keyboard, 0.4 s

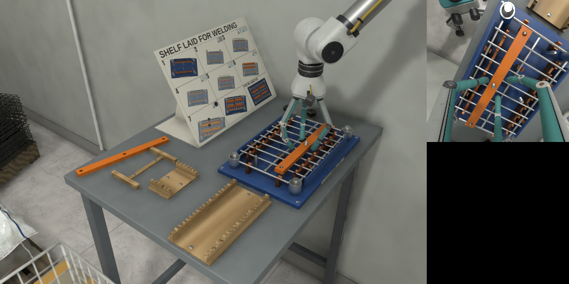R 223 584 882, 0 100 0, -77 0 64, 50, tips 0 -31 200, 28 15 200, -27 16 200. Base. Camera 640, -2 55 84, 100 3 0

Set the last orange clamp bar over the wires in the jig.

> a12 r31 w1
